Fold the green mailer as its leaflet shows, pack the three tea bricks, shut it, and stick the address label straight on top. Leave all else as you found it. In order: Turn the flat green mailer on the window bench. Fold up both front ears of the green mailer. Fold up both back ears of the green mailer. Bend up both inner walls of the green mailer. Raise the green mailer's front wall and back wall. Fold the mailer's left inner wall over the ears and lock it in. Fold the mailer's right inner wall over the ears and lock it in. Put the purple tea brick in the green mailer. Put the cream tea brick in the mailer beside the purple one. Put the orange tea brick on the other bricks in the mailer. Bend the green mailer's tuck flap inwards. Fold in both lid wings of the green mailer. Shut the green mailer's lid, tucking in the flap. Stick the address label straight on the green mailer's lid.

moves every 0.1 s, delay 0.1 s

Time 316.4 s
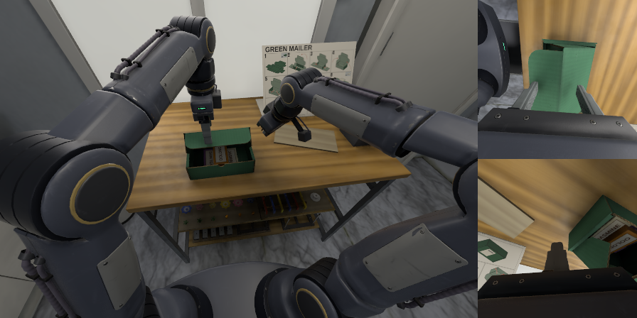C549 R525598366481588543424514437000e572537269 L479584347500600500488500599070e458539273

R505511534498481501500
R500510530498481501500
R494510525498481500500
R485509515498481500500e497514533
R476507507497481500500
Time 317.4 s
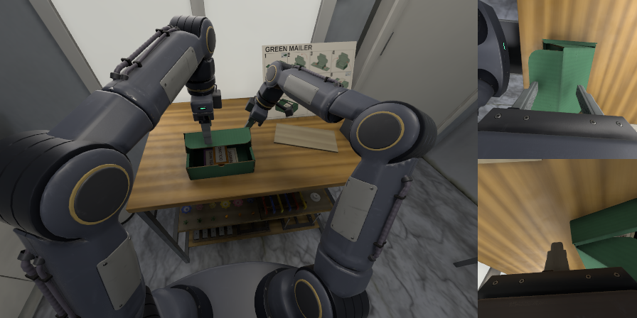C549 R506608381459591511484504401000e563548302 L479584347500600500488500599070e457539273

R460505490498482501500
R463504489498485501500
R464503487498489500500
R466501486499494500500
R471500486
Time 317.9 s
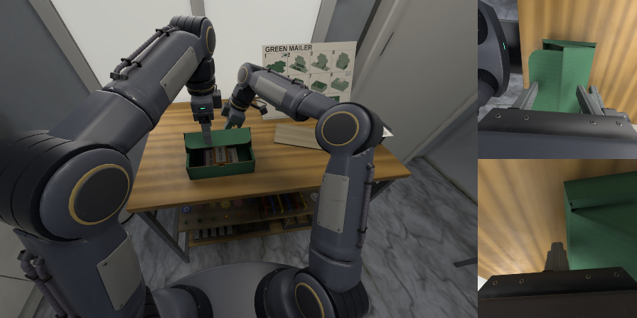C549 R485611375458591495512500401000e553554312 L479584347500600500488500599070e458539272

R483500491
hold
hold
hold
L500507501500499500500
L499514502501498500500
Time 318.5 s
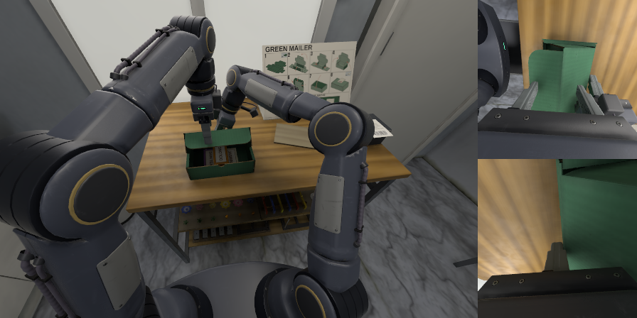C549 R479611373458591495512500401000e549554312 L479584347500600500488500599070e458539273

L499517504503498500500
L499518504504499500500
L500519502505500501500
L500521500505500501500
L500519500506500501500
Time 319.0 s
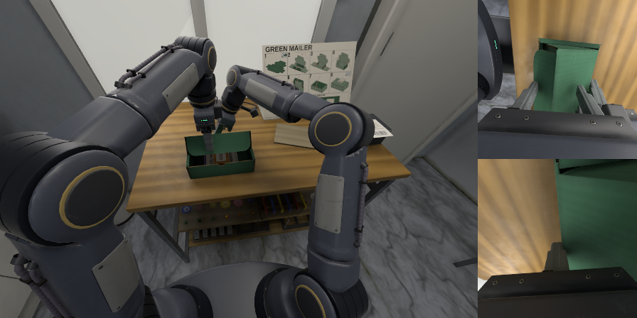C549 R479611373458591495512500401000e550554312 L479593348499600504485496599070e457538271

L500517500507500501500
L500515498508500501500
L500514496508500501516
L501509494505500501500
L501507491
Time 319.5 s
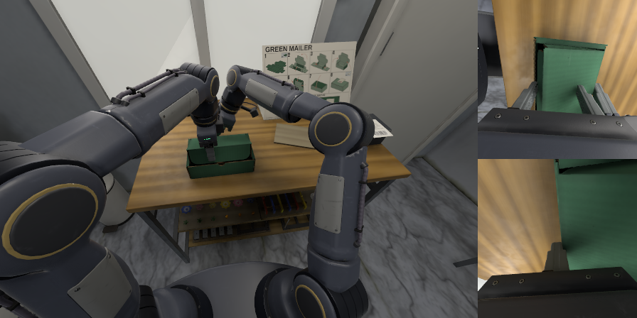C549 R479611373458591495512500401000e549554312 L479602348498599516486484598070e454536265

L501505492501500500500
L500505495502500500500
L500507497502500500500
L500510497
L500511497
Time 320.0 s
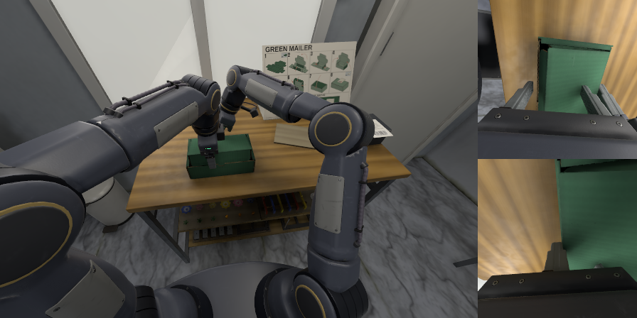C549 R479611373458591495512500401000e549554312 L480605345497598521486478597086e452535261

L500510498
L500509498e506501502
L500509499
hold
hold
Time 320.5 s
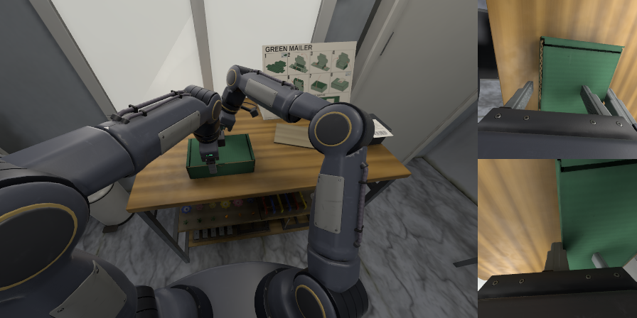C549 R479611373458591495512500401000e549554312 L480610345497598521486478597086e454535261

R514482506500500500530 L494482501496501500500
R529465513 L487463504493502499460
R540462514502500500500 L476460507492502494460
R545469510503500499500 L466469510493501490460
R550481503505501497500 L459479512494501488460
